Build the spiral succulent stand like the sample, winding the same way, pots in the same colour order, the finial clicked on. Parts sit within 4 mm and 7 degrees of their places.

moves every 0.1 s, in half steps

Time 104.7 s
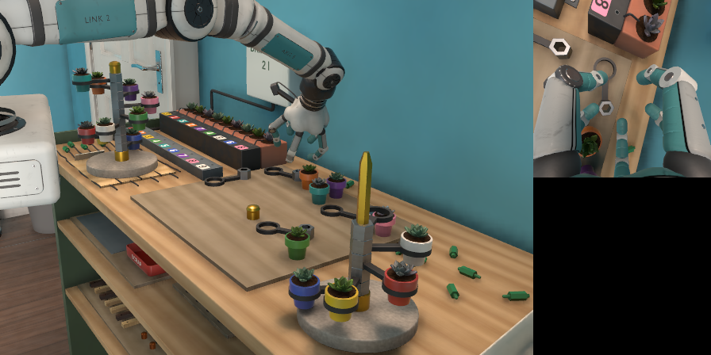C519 R517605606481582554598518508074t500455647i542486647m526536647r474536647l458486646e463518502

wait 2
R498496496
hold
R498498496
R498512496
R498528496
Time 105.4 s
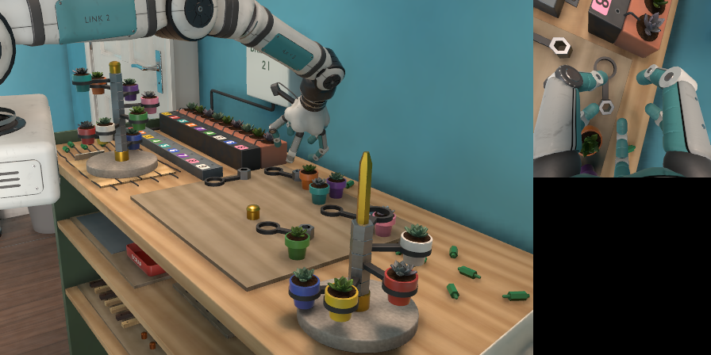C519 R517606606481582554598518508074t500455647i542486647m526536647r474536647l458486646e463519502

R498538496500498500500
R498538496
R498530496
R498520496
R498510496
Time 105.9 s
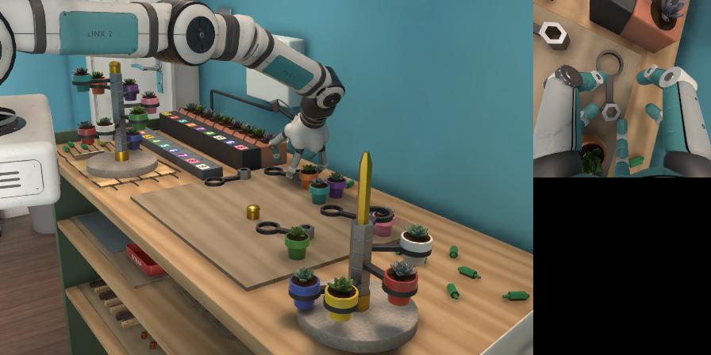C519 R517616606480582554598518509074t500455647i542486647m526536647r474536647l458486646e463529502

hold
hold
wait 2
Rr505493500l509503500
Rr505494502l507503502
Rr505493501l507503502
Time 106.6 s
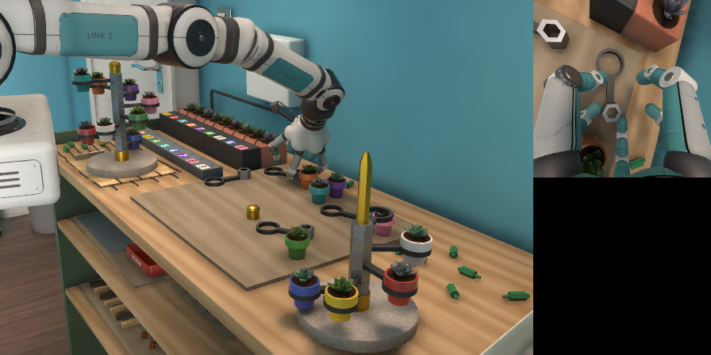C519 R517617606480582554598518509070t500455647i542486647m526536647r477532647l463488647e463529502

Rr506492500l509503500
Rr507491499l511503499
Rr506490498l511504498
Rr505489497l511506497
Rl512509496
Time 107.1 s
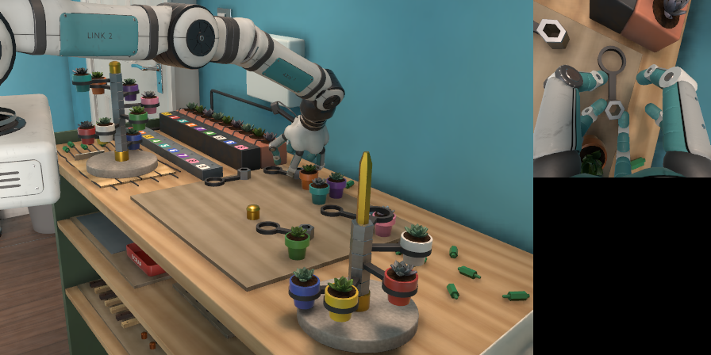C519 R517617606480582554598518509064t500455647i542486647m526536647r485526648l472488648e463529502

Rl511513494
Rl511515493
hold
hold
R498472496
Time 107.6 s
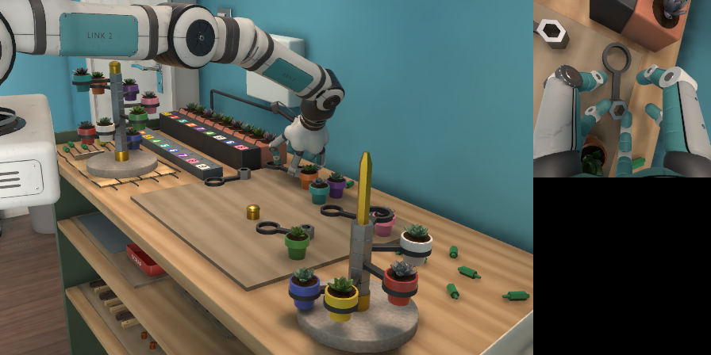C519 R517617606480582554598518509064t500455647i542486647m526536647r488529648l478490646e463529502

R498448494
R499428478500502500500
R502420456500502500500
R506420434500502498500
R505430416500502500500
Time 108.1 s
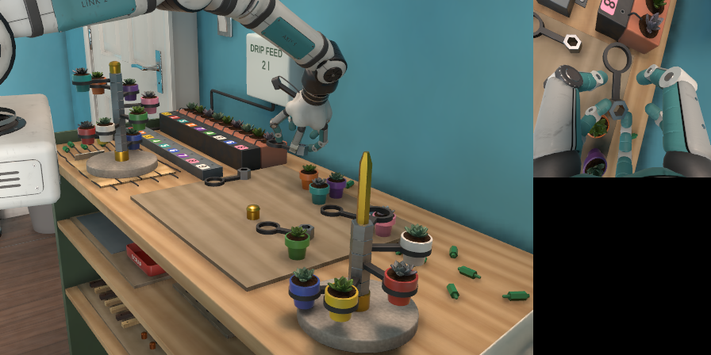C519 R518599597482582554598517508064t500455647i542486647m526536647r488529648l479490646e464503498

R506434399500504500500
R510438387498504500500
R511442379498504498500
R509446375500506498500
R509448373500506500500
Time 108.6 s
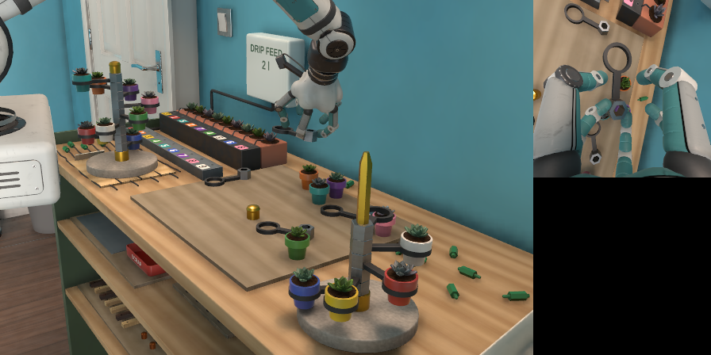C519 R521583567486582555599515503064t500455647i542486647m526536647r488529648l479490646e461475481

R511448373498506500500
R513450373498506498500
R513452373500506498500
R511454373500506500500
R511456371498506500500
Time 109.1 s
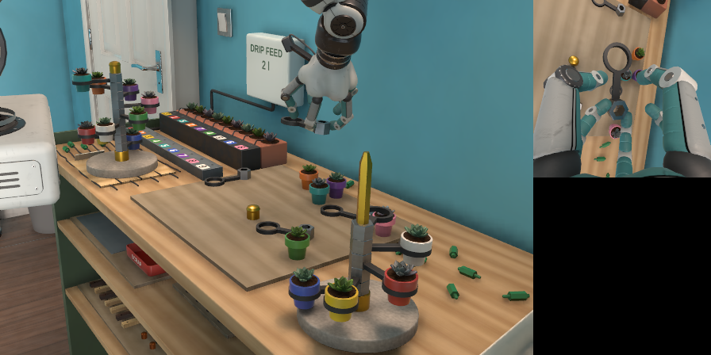C519 R524570533490582556599514497064t500455647i542486647m526536647r488529648l479490646e455458462

R513458371498506498500
R513460369500506498500
R513462369500506500500
R515464369500506500500
R515464369
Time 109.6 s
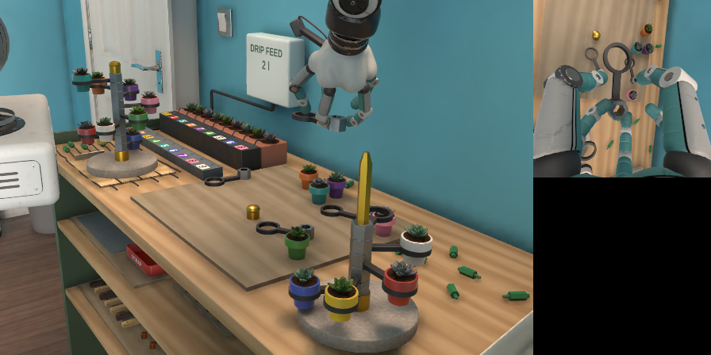C519 R527559498495582557599513490064t500455647i542486647m526536647r488529648l479490646e448450446

R512466367500504500500
R514466367500506498500
R515468369
R513472381498504500500
R510478395
